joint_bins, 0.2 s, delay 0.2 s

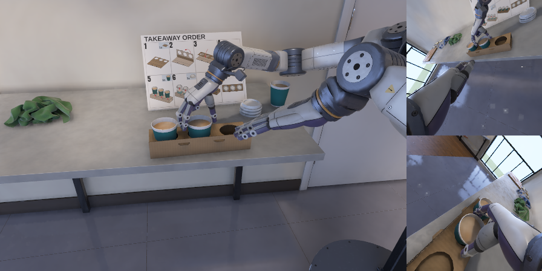R joints 59 44 -52 93 59 -70 15, 638 -216 847, 0 0 -100, 91 41 0, 92, tips 15 -7 124, 24 101 125, 6 100 125, -10 41 60, -22 40 55. L joints 89 53 -77 126 77 -69 34, 466 107 953, 0 0 -100, -75 66 0, 31, tips 56 -104 75, 27 -144 96, 5 -156 100, -18 -144 98, -40 -123 85. Torso joints 584. Base. Camera 640 563 1279, -2 -85 -52, -100 2 0

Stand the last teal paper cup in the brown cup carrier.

132 128 129 129 130 123 129 247 128 128 128 128 128 128 128 128 128 128 128 128 128 128 128 128 128 128 128 128 128 128 81 128 128 128 128 128 128 128 128 128 128 128 128 128 128 128 128 128 128 128
